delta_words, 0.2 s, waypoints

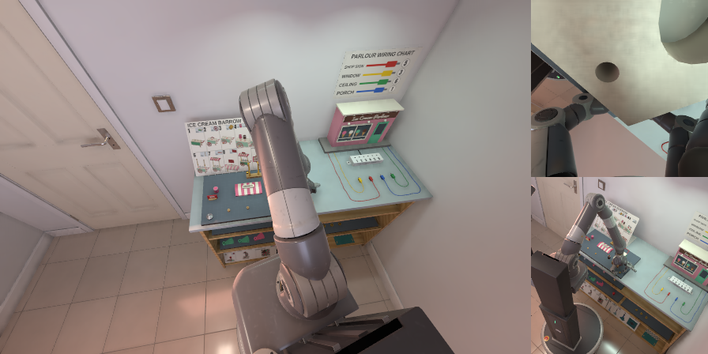R 203 861 508, 25 96 -7, 44 -5 89, 19, tips 0 -23 158, 30 124 157, 0 20 160, -30 124 157. Base. Head -21 52. Camera 882, 0 78 62, 100 0 0

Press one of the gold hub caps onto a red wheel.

R right 0 close 7t500503500i500501500m500495500r500500500 B500500500 E500500
